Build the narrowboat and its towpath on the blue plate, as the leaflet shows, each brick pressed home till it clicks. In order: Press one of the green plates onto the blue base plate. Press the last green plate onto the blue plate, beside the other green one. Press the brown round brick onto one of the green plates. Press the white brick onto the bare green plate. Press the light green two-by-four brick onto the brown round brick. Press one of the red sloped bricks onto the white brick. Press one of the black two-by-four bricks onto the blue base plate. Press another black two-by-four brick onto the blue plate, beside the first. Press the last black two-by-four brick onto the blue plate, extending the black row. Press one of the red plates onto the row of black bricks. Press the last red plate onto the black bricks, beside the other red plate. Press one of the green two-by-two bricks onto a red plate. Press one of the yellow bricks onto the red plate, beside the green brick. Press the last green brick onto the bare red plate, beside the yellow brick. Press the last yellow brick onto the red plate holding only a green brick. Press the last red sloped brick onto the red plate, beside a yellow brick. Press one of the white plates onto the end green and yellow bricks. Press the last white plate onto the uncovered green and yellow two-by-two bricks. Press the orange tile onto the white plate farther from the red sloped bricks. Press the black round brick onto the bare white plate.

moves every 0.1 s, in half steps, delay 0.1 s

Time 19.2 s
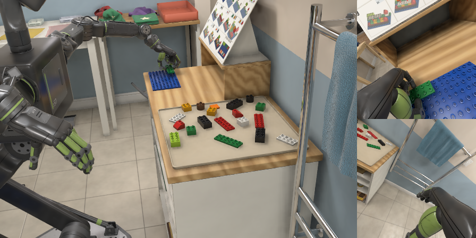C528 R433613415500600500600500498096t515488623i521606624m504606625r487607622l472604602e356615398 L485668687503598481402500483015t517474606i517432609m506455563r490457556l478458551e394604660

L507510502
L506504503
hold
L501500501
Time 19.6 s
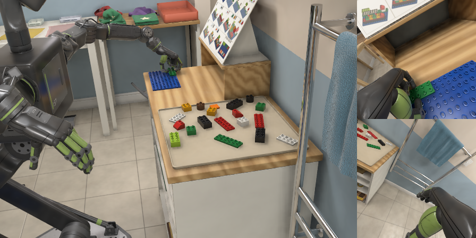C528 R434613415500600500600500498096t515488623i521606624m504606625r487607622l472604602e356615398 L487671687504598480401501484015t517474606i517432609m506455563r490457556l478458551e397607660

L497500500
L496500496
L499500493
L503500494t499498499i501507497
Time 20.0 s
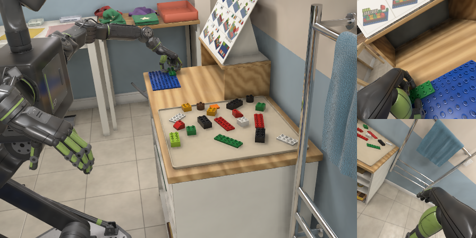C528 R434613415500600500600500498096t515488623i521606624m504606625r487607622l472604602e356615398 L486671687504598480401501484015t517474606i517432609m506455563r490457556l478458551e397606660

L507500496
L504500499
L501500501
L500502503
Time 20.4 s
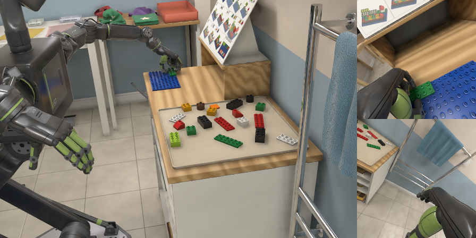C528 R434613415500600500600500498096t515488623i521606624m504606625r487607622l472604602e356615398 L487671687504598480401501484016t516475606i517433609m506455563r490457556l478458551e397607660

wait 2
L500500500t500499499i501503499
L500498500t500501500i500501500
L500494500t500502500i500498500
L501488499t499504500i499495500
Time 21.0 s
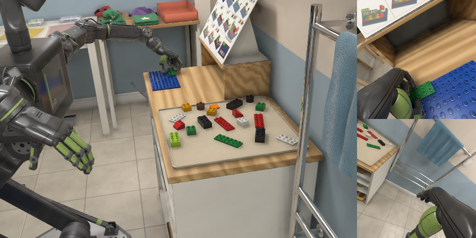C528 R434613415500600500600500498096t515488623i521606624m504606625r487607622l472604602e356615398 L486671687504598480401501484016t517475606i517433609m506455563r490457556l478458551e397607660

L503482500
L501478499t500501500m500501505r500502503l500501501
L501484499i500499499m500502507r500503504l501503503
Li500500499m500501507r500502506l501502505
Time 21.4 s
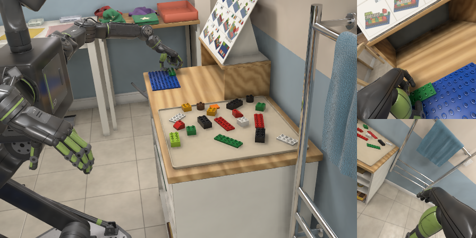C528 R434613415500600500600500498096t515488623i521606624m504606625r487607622l472604602e356615398 L486668687504598480401501484022t516479606i516428609m506456564r490458557l478459552e396606660

Lm500500506
Ll500500502
Lt501494500i501506500m500499503r500500504l500500504
L501500499506500500500t501488500i501512500
